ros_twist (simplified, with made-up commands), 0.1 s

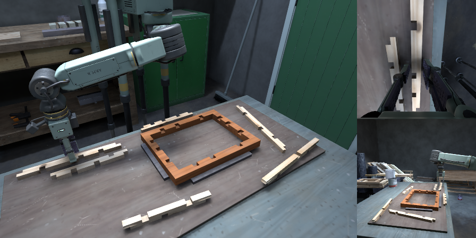R 397 -536 46, 0 0 -100, -95 30 0, 32. Base. Camera 1028 -672 538, -59 59 -55, 71 71 0

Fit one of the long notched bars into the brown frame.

twist: {linear: {x: 0.001, y: -0.001, z: -0.031}, angular: {x: 0.00, y: 0.00, z: 0.00}}
gripper: {position: 0.000}
cmd_vel: {linear: {x: 0.000, y: 0.000}, angular: {z: 0.00}}
